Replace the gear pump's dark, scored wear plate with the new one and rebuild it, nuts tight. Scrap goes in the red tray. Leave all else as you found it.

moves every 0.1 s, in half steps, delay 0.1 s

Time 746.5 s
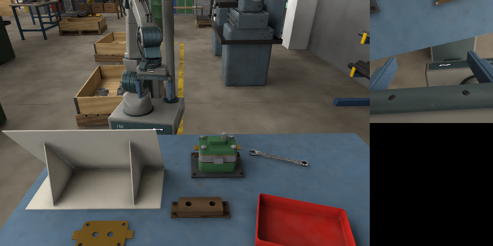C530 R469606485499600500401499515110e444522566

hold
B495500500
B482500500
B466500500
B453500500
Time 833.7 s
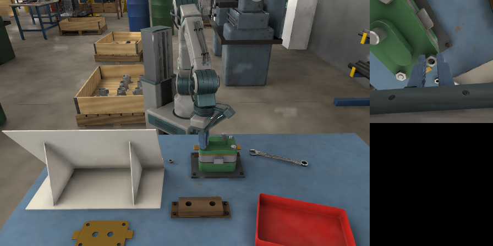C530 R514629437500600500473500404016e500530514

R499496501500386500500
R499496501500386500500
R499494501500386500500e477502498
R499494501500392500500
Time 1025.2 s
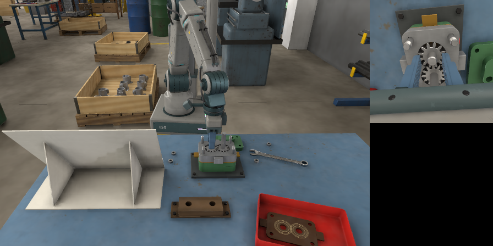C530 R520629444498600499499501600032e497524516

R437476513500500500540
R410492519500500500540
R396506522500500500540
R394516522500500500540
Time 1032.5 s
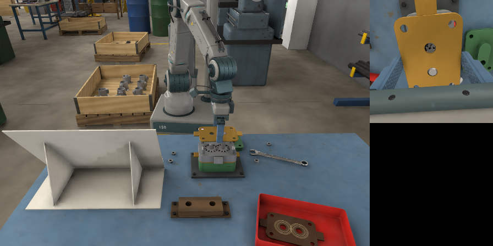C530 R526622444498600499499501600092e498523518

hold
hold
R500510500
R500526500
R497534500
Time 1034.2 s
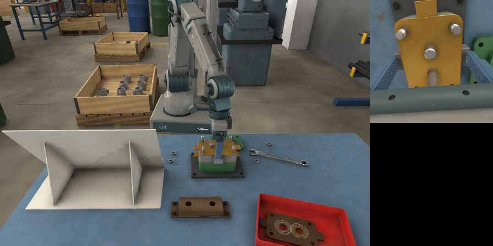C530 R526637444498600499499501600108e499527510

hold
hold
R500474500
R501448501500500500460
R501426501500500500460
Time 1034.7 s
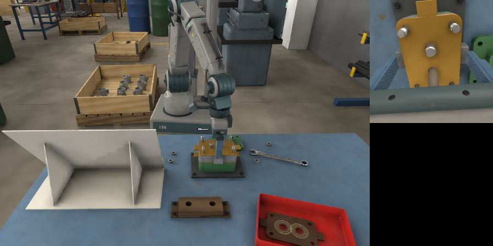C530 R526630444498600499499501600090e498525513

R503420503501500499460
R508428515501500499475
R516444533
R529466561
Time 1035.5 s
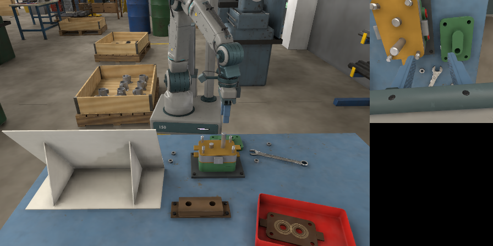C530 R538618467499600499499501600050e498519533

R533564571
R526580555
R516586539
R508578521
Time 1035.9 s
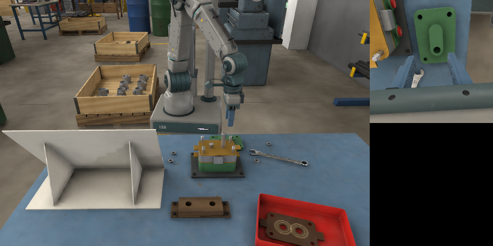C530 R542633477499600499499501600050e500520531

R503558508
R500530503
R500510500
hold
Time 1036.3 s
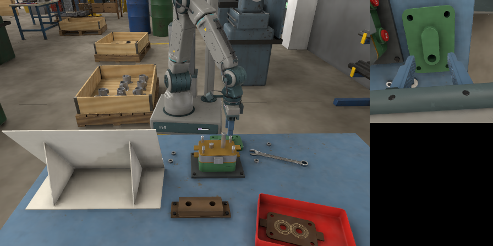C530 R543641478499600499499501600050e502521526

R500500500
R497502500
R493516499
R489532498
R489542498
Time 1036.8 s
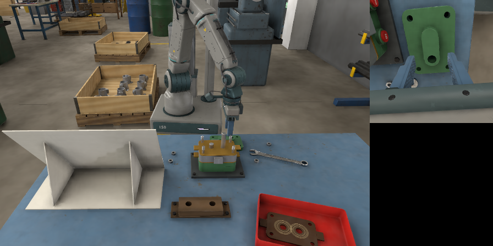C530 R542644478499600499499501600050e503522524

R493542499
R497534500
R499524501
R500512500
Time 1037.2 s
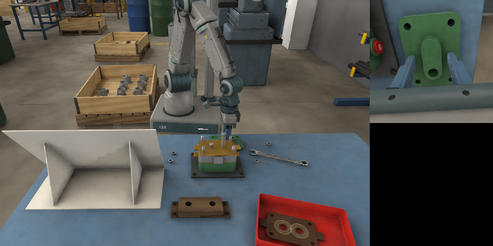C530 R541652478499600499499501600050e505524519

R500504500
hold
R500500500500500500460
R500500500500500500460
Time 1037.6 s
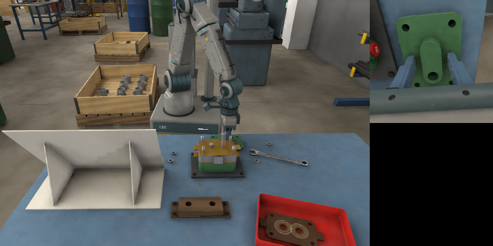C530 R541652478499600499499501600050e506524519

R500500500500500500460
R500500500500500500470
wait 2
R500474500
R499446499
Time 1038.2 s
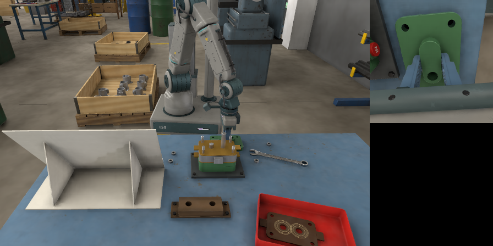C530 R541652478499600500499500600030e505524519

R497414492
R495396485
R490390469
R484396458
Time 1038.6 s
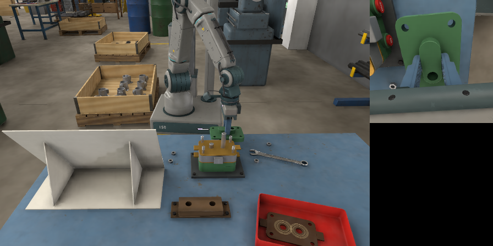C530 R540634476499600499499501600030e499519532

R477408442
R472418432
R466430421
R466444415
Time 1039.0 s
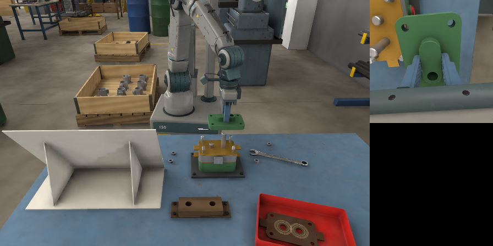C530 R535616463499600500499500600030e497519532

R463464413499500501500
R465484420
R474508445
R487522470
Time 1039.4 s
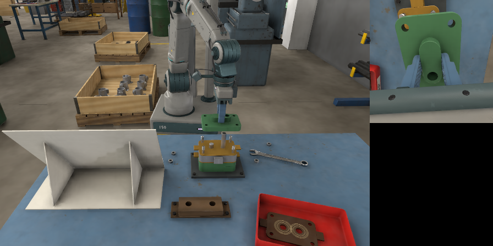C530 R527610446498600499499501600030e497522523

R495516490
R499504499
hold
hold
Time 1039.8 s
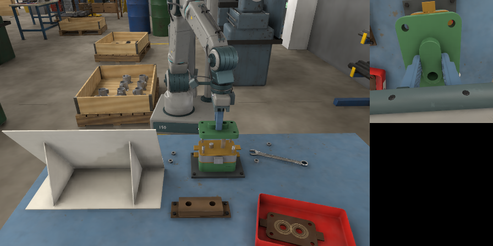C530 R526614444498600499499501600030e497522521

hold
R500502503
R500508503
R500510500
R500508500
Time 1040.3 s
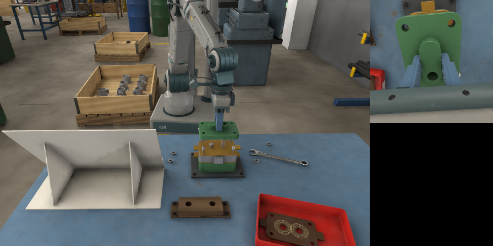C530 R526616444498600499499501600030e498523520

R500504500
hold
hold
hold
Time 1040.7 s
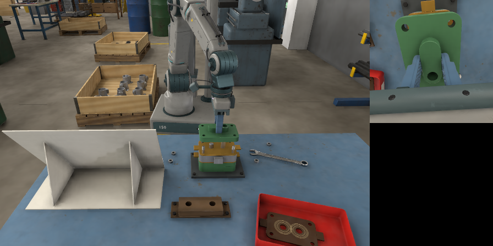C530 R526617444498600499499501600030e498523520

R499508501
R499522501
R499530501
R500530500
R499528501
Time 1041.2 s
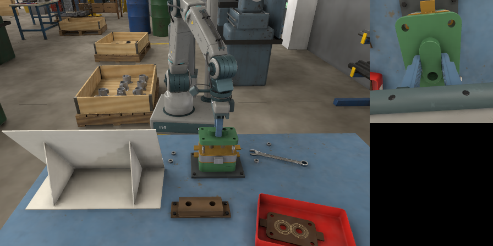C530 R526622444498600499499501600030e498524517

R499528501e495508482
R497528500e495508482
R497526500
R499516501
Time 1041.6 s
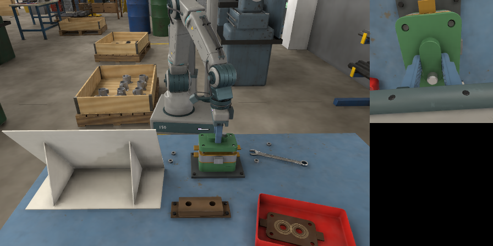C530 R526629444498600499499501600030e498525514

hold
R499496501500500500500
hold
R499500501500500500520
hold
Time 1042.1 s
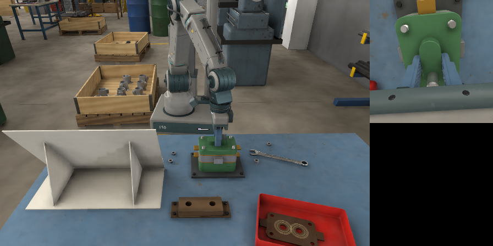C530 R526631444498600499499501600041e498525513

hold
hold
hold
hold
R500474500
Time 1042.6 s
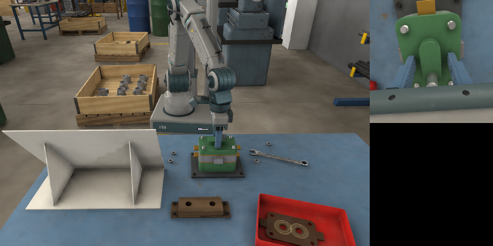C530 R526631444498600499499501600050e498525513

R500448500
R500432500
R497436506500494500500
R490458526500472500500
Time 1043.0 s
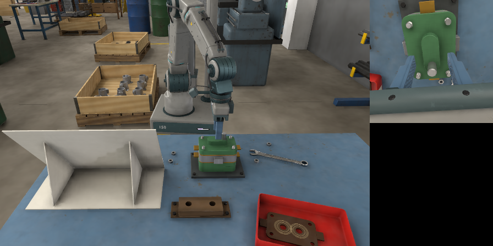C530 R526619445498600499498501600050e497523519

R477482552500448500476
R463510574501422501500
R450528582501404501500
R441542574503394500500
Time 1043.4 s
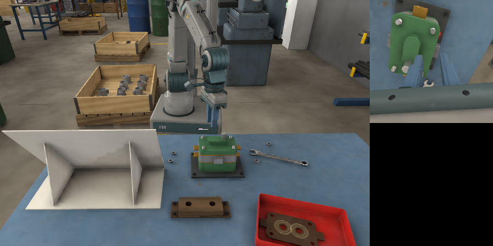C530 R519619458498600499449500586026e494519532

R434550559503390500500
R424560534501392501500
R418564510501400501500
R418564483501420501500
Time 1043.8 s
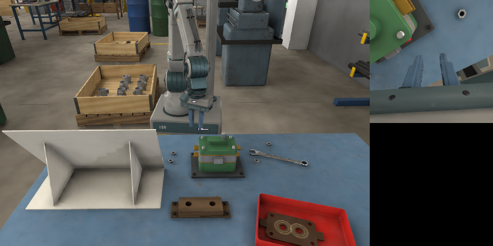C530 R504631466499600499404499527026e492518535

R422562462500442500500
R426556444500468500500
R433550437500486500500
R447540442
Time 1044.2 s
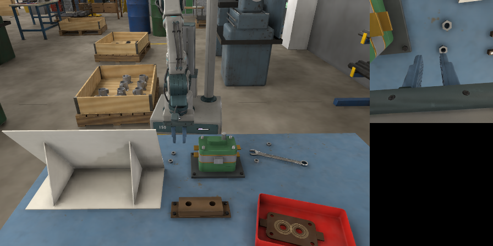C530 R489643456499600500400499499026e486523519

R462528455
R480512474
hold
hold
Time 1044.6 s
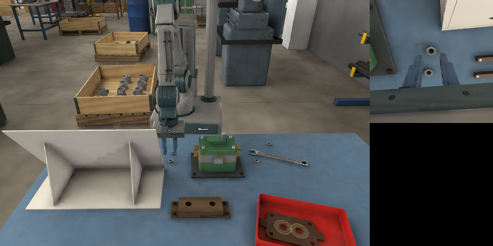C530 R483647450499600500400499499026e483526512

R501500501
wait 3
R503500500
hold
hold
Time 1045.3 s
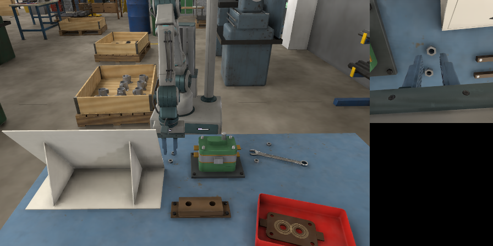C530 R484647450499600499400499499026e484526513

hold
R499516501
R497530500
R497538500
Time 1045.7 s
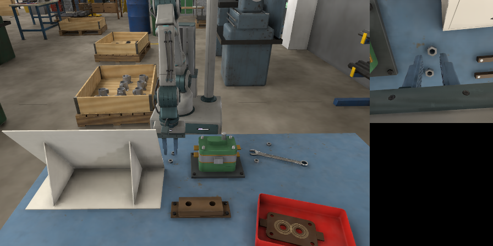C530 R484650451499600500400499499026e483527510

R500536500
R500530503
R499522501
hold
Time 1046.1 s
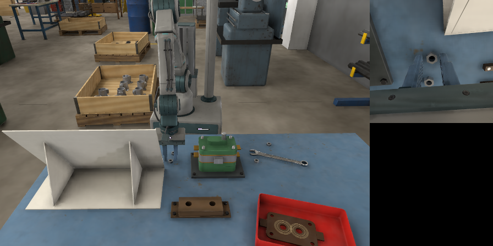C530 R484656451499600500400499499026e483529506

R500504500
hold
R500500500500500500474
hold
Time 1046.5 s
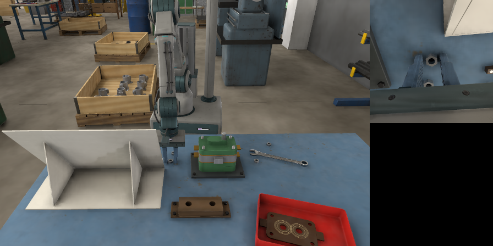C530 R484657451499600499400499499016e483529505

hold
hold
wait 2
R506478508500490500500
R515458522500474500500
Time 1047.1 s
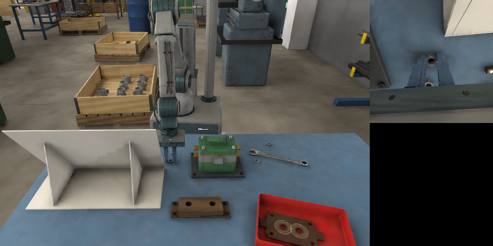C530 R484656451499600500400499497016e483528507

R534444546500442500500
R552444565501412501500
R562446569501394501500
R567452563503388500500
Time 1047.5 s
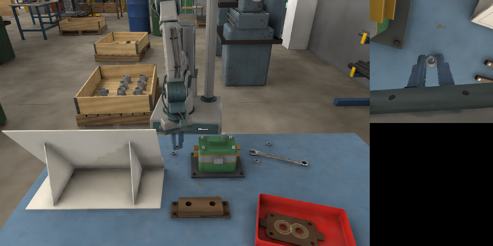C530 R495643464498600499423498436016e486521523

R568458550503386500500
R570462539501384499500
R569464525501384499500
R570464512501384499500
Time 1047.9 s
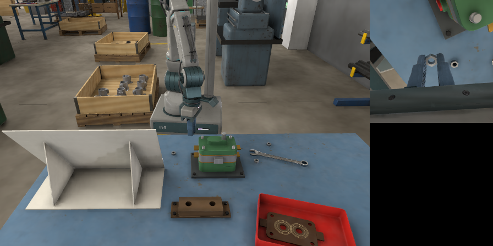C530 R508636471499600499485499401016e490519534

R571466496500384500500
R573468485500384500500
R572470471503384500500
R570470458503384500500
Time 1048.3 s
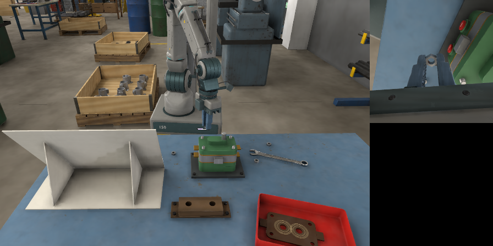C530 R523629468499600500564501423016e492519532

R571472445501384499500
R570474437500388497500
R559480440499408499500e486526423
R541484451499432499500
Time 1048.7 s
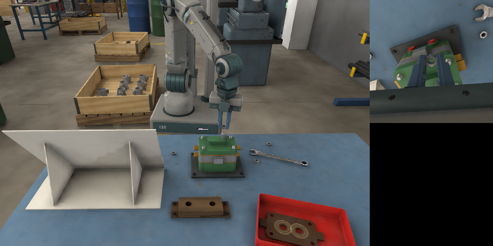C530 R537623456499600500599501489016e490523517

R520490472500464500500
R508498491500486500500
hold
hold
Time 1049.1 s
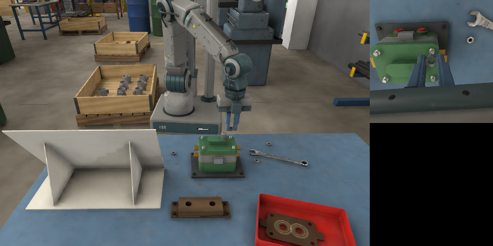C530 R540622452499600500600501507016e489525512

hold
hold
R501516499
R501532499
R501538499
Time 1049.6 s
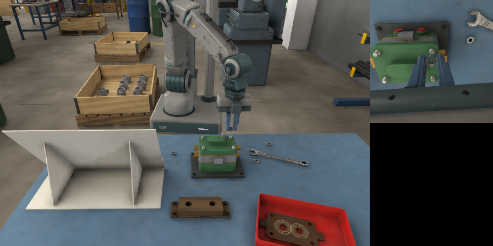C530 R540624452499600500600501506016e489526511

R500530500
R500516500
hold
R500504500
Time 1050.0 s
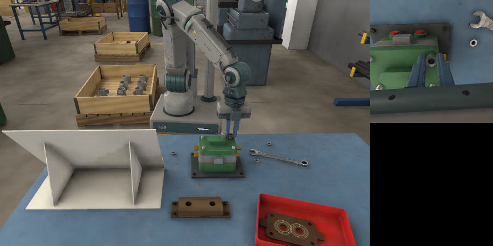C530 R540629452499600500600501506016e489527508

hold
R500504500500508500500
R500504500500548500500
R500504500500590500500
R500504500500612500500
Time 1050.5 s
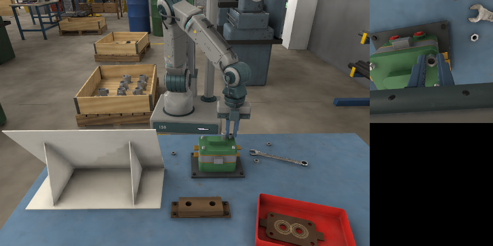C530 R540629452499600500597501475016e491526510

R499504499500616500500
R499504499500616500500
R499504499499616501500
R499504499499618501500
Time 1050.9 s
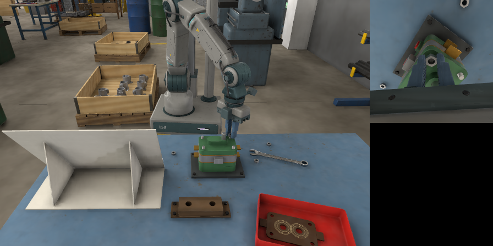C530 R540629452499600500538500407016e495525513

R499504499500618500500
R499504499500618500500
R499504499500618500500
R499504499499616501500
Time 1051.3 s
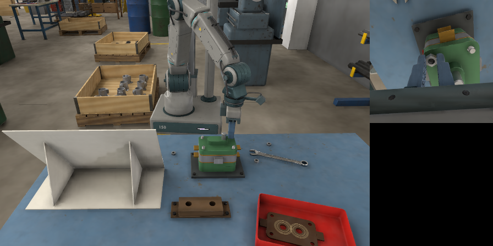C530 R540629452499600500466500406016e499525515

R499504499499616501500
R499504499500618500500
R499504499500618500500
R499504499500616500500
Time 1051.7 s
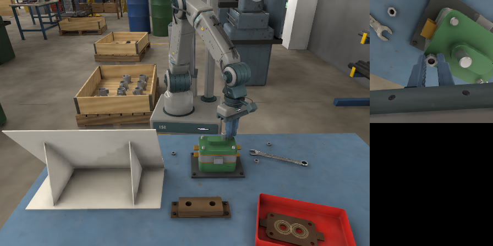C530 R540629452499600500408499462016e502524516

R499504499500616500500
R499504499500618500500
R499504499499618501500
R499504499499618501500
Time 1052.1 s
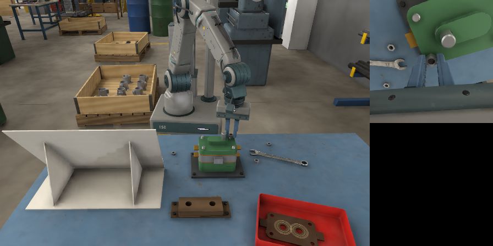C530 R540629452499600500409499542016e505524518

R499504499500618500500
R499502499500618500500
R499500499500616500500
R499500499500616500500
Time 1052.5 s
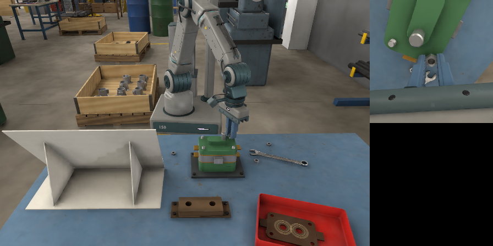C530 R540629452499600500471500596016e508524519

R499498499499616501500
R499496499499616501500
R499496499500608500500
R499496499500570500500
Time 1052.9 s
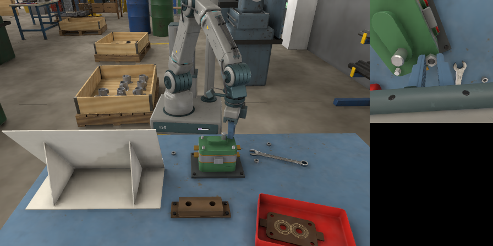C530 R540629452499600500555500583016e510524521

R500496500500528500500
hold
hold
R499496499500500500510
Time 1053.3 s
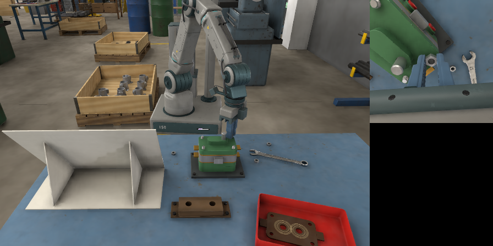C530 R540629452499600500560500580016e511524521

R499496499500500500508
hold
hold
R501500501500492500500
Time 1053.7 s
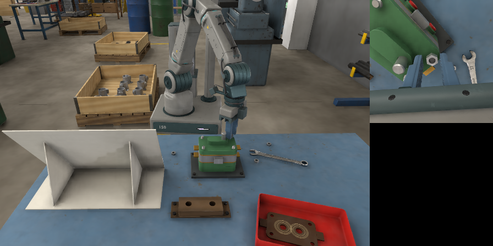C530 R540629452499600500559500580024e511524521

R501500501500452500500
R500500500500406500500
R500502500500384500500
R500500500500380500500
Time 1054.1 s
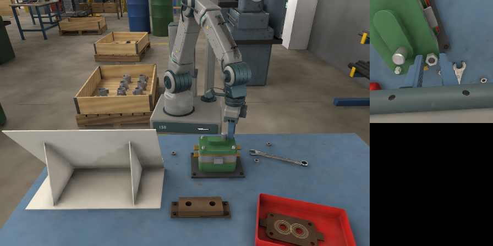C530 R540629452499600500509500600024e509524520

R499500501500378500500
R497500500500378500500
R500500500500378500500
R500500500500380500500
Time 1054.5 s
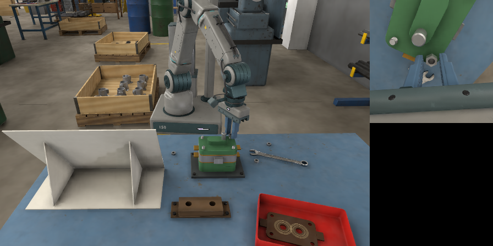C530 R540629452499600499422500563024e506524519

R500500500501380501500
R499500501501378501500
R500502500501378499500
R500502500501380499500
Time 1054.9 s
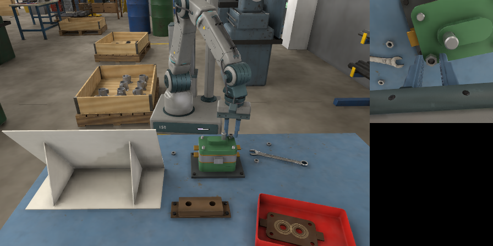C530 R540629452500600500402500481024e503524517

R500500500500380500500
R500500500500378500500
R499500501500378500500
R499500499500378500500
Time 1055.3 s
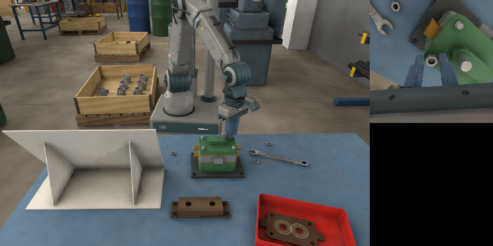C530 R540629452499600500442499418024e500524516

R500500500500380500500
R500500500500380500500
R499500501500378500500
R500500500500378500500
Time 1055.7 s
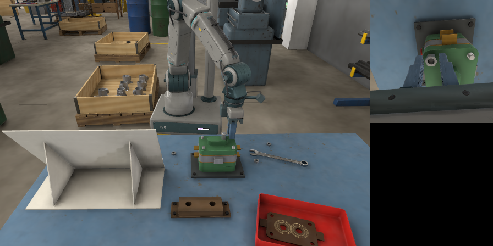C530 R540629452499600500536500407024e497525514

R500502500500380500500
R500502500500380500500
R499500501500378500500
R500498500500386500476
